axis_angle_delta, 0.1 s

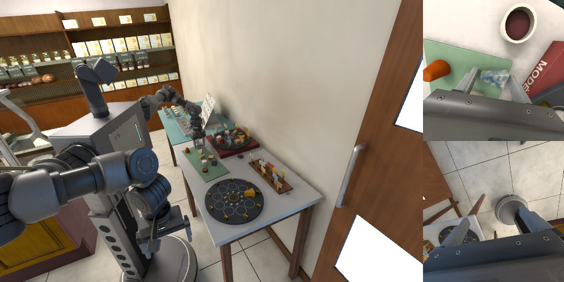R 410 -359 1142, 0 0 -100, -88 -47 0, 110. L 275 606 885, 0 0 -100, 79 61 0, 66. Base. Camera 628 -663 1667, -17 85 -50, 99 14 -9

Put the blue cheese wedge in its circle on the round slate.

right position: 0.0 0.0 0.0; rotation: 0.77 0.24 0.60 0.2
left position: 0.0 0.0 0.0; gripper: 6.3
base: 0.0 0.0 0.0
